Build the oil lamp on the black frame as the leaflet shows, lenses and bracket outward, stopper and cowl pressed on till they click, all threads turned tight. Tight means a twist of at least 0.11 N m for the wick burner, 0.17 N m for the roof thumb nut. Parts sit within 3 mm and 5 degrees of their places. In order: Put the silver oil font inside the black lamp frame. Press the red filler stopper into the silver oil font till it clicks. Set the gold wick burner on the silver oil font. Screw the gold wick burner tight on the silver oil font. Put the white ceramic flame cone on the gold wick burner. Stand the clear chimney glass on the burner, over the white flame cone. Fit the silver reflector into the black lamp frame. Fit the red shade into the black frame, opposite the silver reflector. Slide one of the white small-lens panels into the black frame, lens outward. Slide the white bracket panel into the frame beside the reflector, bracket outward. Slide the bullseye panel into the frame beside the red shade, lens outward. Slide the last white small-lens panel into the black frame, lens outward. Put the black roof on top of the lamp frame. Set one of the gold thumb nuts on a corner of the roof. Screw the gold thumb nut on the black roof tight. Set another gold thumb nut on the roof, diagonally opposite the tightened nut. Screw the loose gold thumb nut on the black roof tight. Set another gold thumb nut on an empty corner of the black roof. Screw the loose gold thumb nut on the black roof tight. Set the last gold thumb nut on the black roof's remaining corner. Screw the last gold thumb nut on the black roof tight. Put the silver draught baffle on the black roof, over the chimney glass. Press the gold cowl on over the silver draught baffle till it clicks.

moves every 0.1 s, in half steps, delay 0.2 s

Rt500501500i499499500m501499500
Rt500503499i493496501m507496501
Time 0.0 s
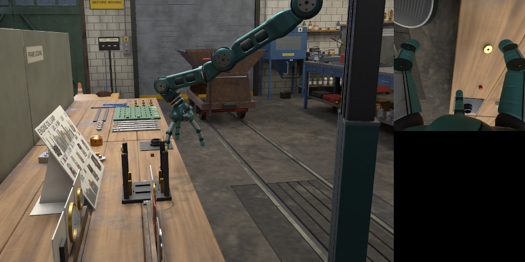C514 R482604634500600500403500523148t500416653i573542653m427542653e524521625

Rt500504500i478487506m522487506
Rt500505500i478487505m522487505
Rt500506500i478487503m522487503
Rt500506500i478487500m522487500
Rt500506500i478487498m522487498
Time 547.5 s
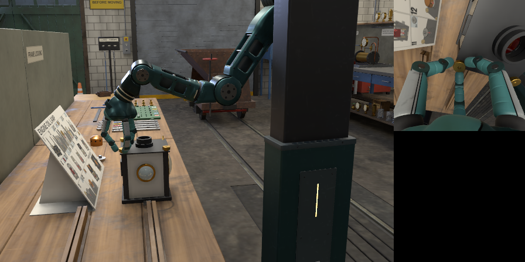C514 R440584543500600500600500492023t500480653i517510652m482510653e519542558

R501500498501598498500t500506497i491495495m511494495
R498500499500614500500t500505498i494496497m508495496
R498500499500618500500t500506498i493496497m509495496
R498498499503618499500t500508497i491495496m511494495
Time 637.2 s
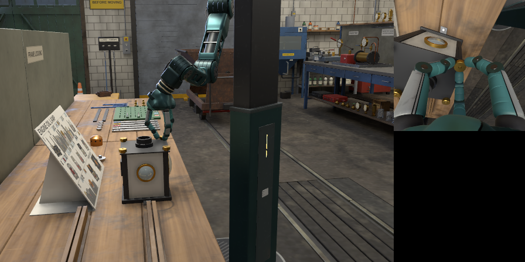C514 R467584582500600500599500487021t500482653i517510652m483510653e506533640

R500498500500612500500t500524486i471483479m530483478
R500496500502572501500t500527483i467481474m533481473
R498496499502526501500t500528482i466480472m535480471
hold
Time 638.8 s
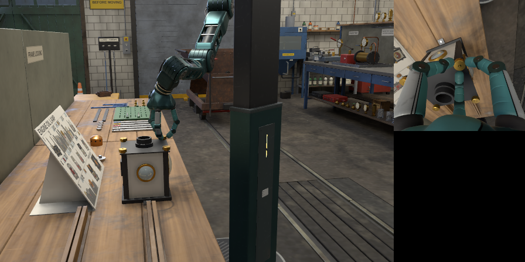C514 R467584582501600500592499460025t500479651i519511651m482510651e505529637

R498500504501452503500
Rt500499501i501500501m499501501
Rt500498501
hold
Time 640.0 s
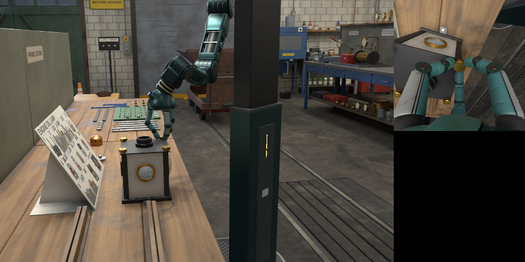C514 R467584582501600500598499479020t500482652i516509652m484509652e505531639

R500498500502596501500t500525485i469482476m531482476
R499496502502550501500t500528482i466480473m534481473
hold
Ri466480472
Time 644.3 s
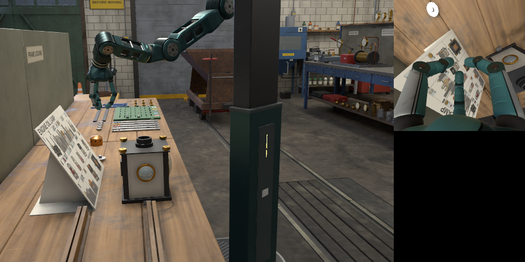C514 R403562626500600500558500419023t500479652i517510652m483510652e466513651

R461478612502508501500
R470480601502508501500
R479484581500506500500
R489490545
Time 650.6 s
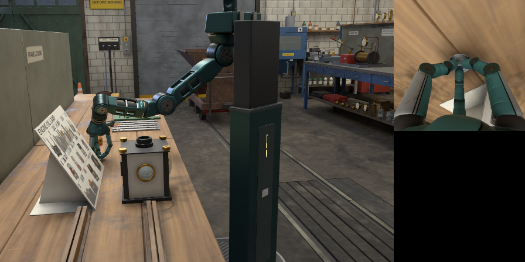C514 R393618652500600500554500416008t500489651i512507651m489506652e462570666

R520404421501482498500
R525404410500480500500
R528408407498478499500
R533410407499478497500
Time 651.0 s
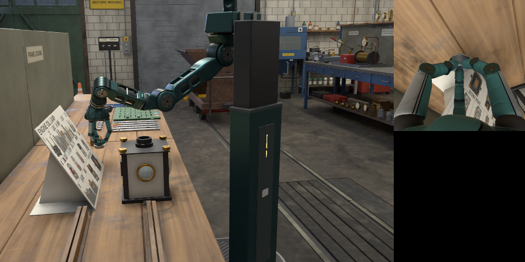C514 R397600637500600500564501423008t500489651i512507651m489506652e462563656

R537414407501478498500
R542420405500478500500
R548426401500478500500
R555434400500476500500
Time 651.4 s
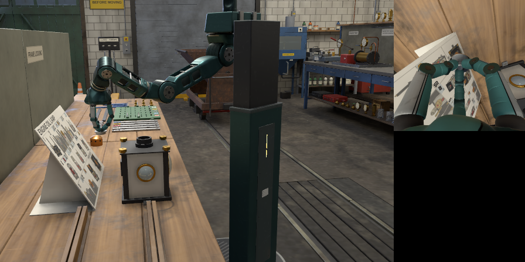C514 R406581616500600500576500435008t500489651i512507651m489506652e464551643

R563442399498474499500
R569454399498474499500
R576462398498474499500
R583474401500474500500
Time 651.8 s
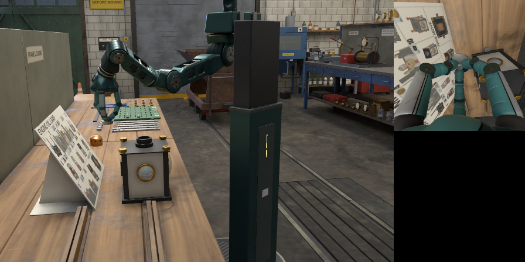C514 R422567591500600500588500453008t500489651i512507651m489506652e472540631

R589484404500472500500
R593494408498472499500
R593504414498474499500
R580522433498478499500
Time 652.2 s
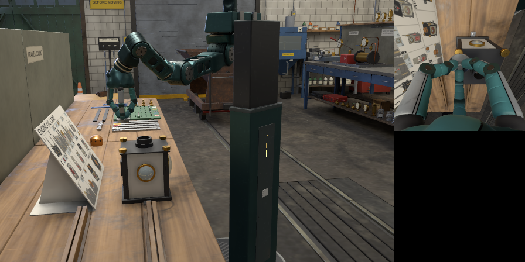C514 R439564573500600500595500470008t500489651i512507651m489506652e485533621

R560534454497484501500
R530526476
R508508492
hold
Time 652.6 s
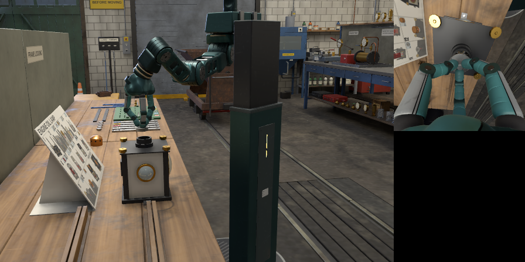C514 R453570562500600500598500482008t500489651i512507651m489506652e493534617

hold
hold
hold
R502510501
R504518502503498499500
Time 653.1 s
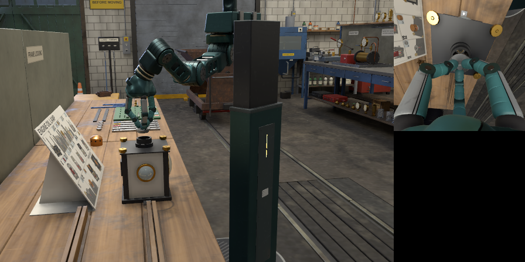C514 R453569562500600499598500481008t500489651i512507651m489506652e493534617

R502518501
R500514500
R499516502
R501518503
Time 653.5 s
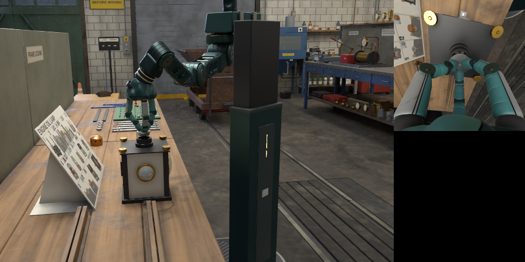C514 R453573562501600501598500482008t500489651i512507651m489506652e494536617

hold
R500502500
hold
hold
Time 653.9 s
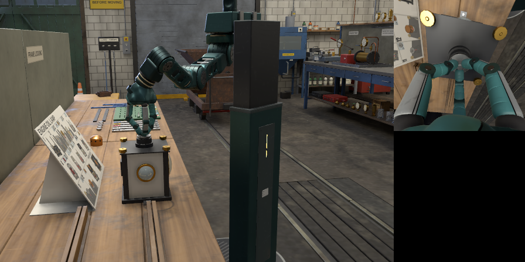C514 R453576562501600501598500482008t500489651i512507651m489506652e494538618

R500506500
R500510500
R502508501
hold
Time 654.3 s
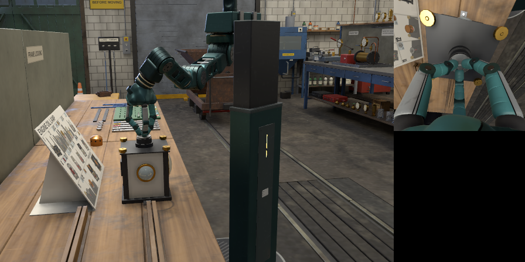C514 R453577562501600501598500482008t500489651i512507651m489506652e494538618

hold
Rt500505498i492496496m508496496
R500500500t500499500i499500500m501500500
Ri501500500m499500500
Rt500499500i501501500m499501500
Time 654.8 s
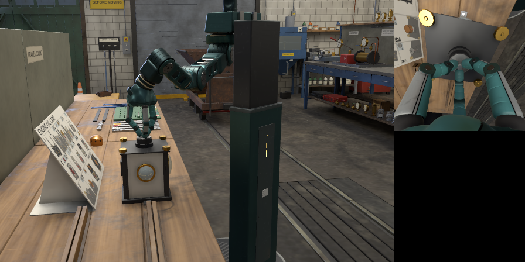C514 R453577562500600501598500482010t500487652i513507652m488507652e494538618

Rt500498500i502501500m498501500
Rt500497500i502501500m498501500
Rt500497500i503502500m497502500
Rt500497500
Ri501501500m497502500
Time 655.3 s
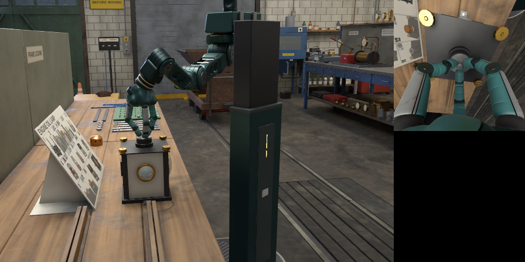C514 R453577562501600501598500482015t500485652i515509652m486508652e494538618

Rt500498500
Rm499501500
Rm501500500
Rt500501500
R500496500t500497500i503502500m498501500
R499468502t500490501i510506500m492505501
R495436506t500485501i514508501m487507501
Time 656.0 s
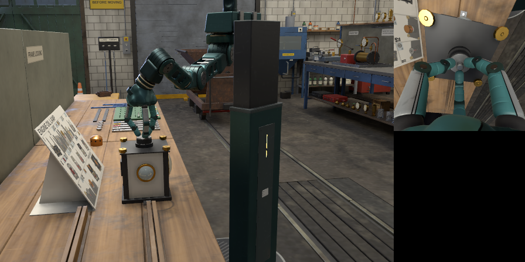C514 R453577562501600501598500482020t500482651i516510652m484509652e494538618

R479438522499502502500t500482501i516509501m484509501
R462464542500506500500t500482500i515509500m484509500
R442494566500508500500i510506500
R428516584500508500500i505503500
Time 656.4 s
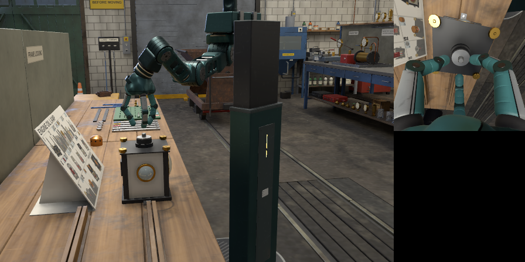C514 R450566566500600500598500481053t500465653i531518653m470517653e490535618

R425528596500508500500
R427528599500510500500
R433528601502510501500
R437528603502510501500
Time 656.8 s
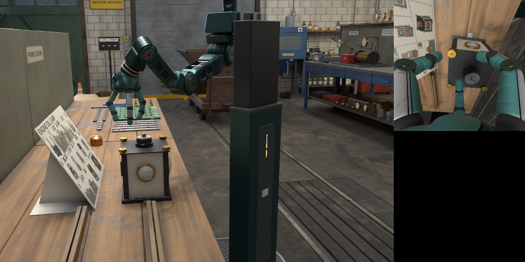C514 R433570587500600500596500473071t500456652i538522653m462522652e480549628

R438530606502510501500
R438532606501510498500
R440532605501510498500
R443530608502510501500
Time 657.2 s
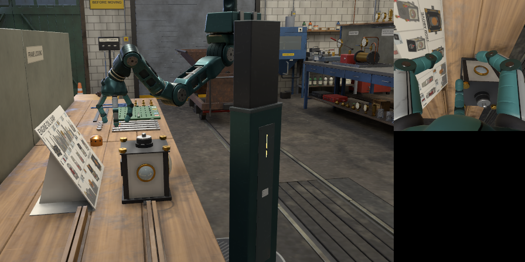C514 R420576607500600500594500467072t500456652i538522653m462522652e471559641

R445530609501510503500
R446530607499510502500
R446530607500510500500
R447532610500510500500
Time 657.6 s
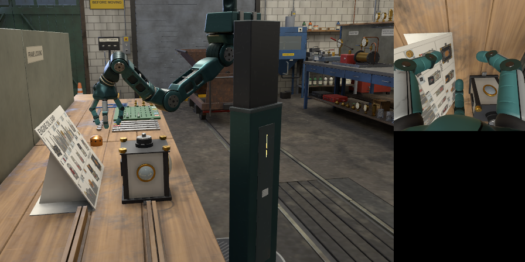C514 R405583633500600500591500459072t500456652i538522653m462522652e465566655

R449532609502510501500
R450530611502510501500
R450528611500510500500
R452530612499510502500
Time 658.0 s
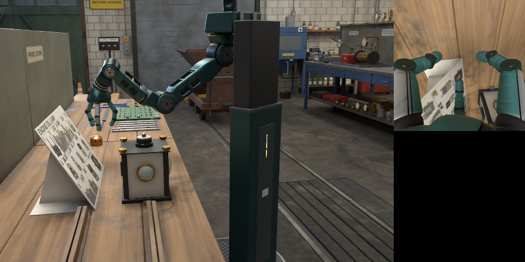C514 R393590657500600500588500452072t500456652i538522653m462522652e460569669

R456530614501510503500
R458528615502510501500
R460528614500510500500
R464528615499510502500
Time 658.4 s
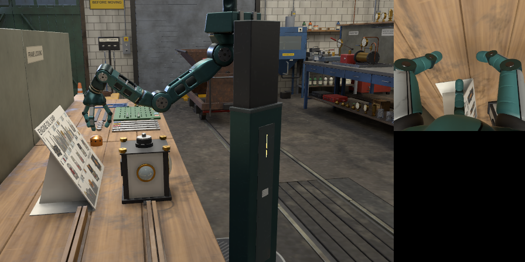C514 R384596679500600500585500447072t500456652i538522653m462522652e455569683

R469526618501508503500
R473526619501508503500
R479522607499508502500
R485520592499508502500
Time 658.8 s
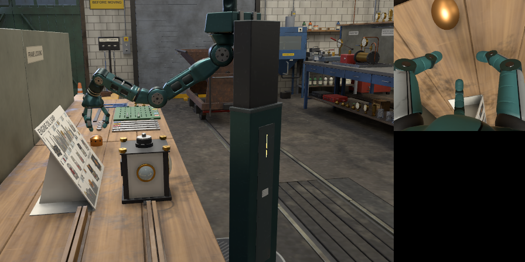C514 R376603704500600500581500441072t500456652i538522653m462522652e452565696

R492512553
R496504518
R500498500502500501500
R501498498
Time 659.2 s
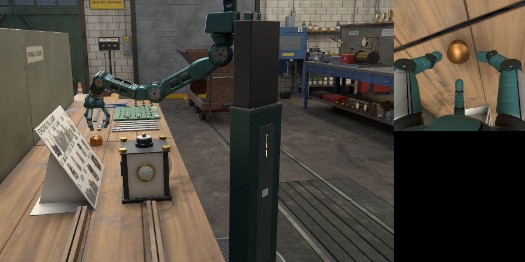C514 R372606720500600499578499438072t500456652i538522653m462522652e450562703

hold
hold
R498500499
R498500499
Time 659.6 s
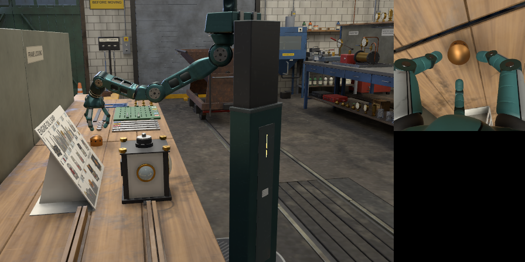C514 R372606720500600500578500438072t500456652i538522653m462522652e451563703

hold
hold
R498530499
R498560499
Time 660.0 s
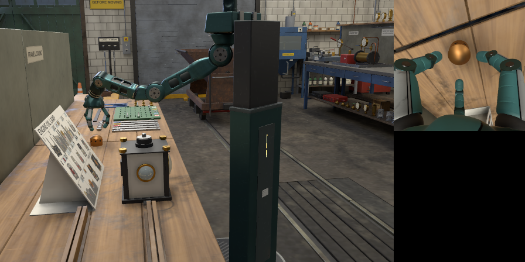C514 R372607720499600500578500438072t500456652i538522653m462522652e450562703

R499568497
R501558498502500501500
R500542500
R500524500
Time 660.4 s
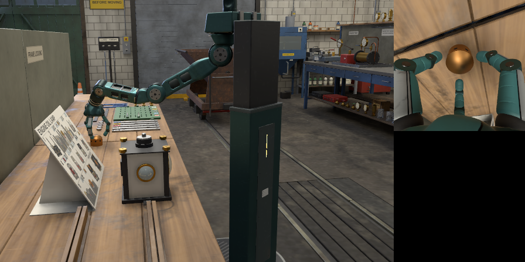C514 R372621720500600500578500438072t500456652i538522653m462522652e451564702

R500510500500500500500
hold
hold
Rt500503500i497499500m502499500
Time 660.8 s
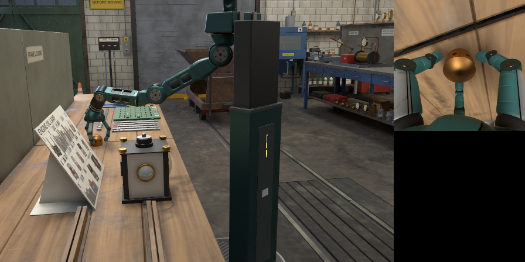C514 R372623720500600501578500438072t500456652i538522653m462522652e451564702

Rt500505500i496497500m504498500
hold
Rt500505500i495497500m504498500
Rt500505500i495497500m504498500
Rt500505500i495497500m504498500
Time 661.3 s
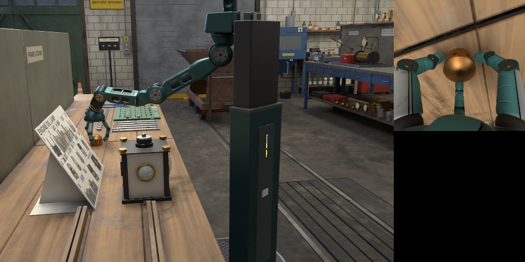C514 R372623720500600501578500438062t500461652i534520653m465520652e451564702

Rt500505500i495497500m504498500
Rt500499500i499500500m501499500
Rt500512496i484491494m515491495
Rt500524491i470483485m529483486
Rt500533485i461477475m539478476
Ri462478476m538478477
